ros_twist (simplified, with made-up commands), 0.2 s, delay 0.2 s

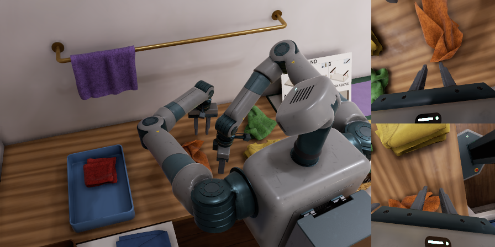R 432 -17 892, 0 0 -100, -83 56 1, 40. L 654 -32 885, 0 0 -100, 36 93 0, 39. Base. Camera -296 489 2099, 62 -29 -73, -42 -91 0

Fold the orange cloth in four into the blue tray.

right_twist: {linear: {x: 0.001, y: 0.018, z: -0.012}, angular: {x: 0.01, y: -0.01, z: 0.22}}
right_gripper: {position: 0.040}
left_twist: {linear: {x: -0.003, y: -0.005, z: 0.000}, angular: {x: 0.00, y: 0.01, z: 0.16}}
left_gripper: {position: 0.039}
cmd_vel: {linear: {x: 0.000, y: 0.000}, angular: {z: 0.00}}
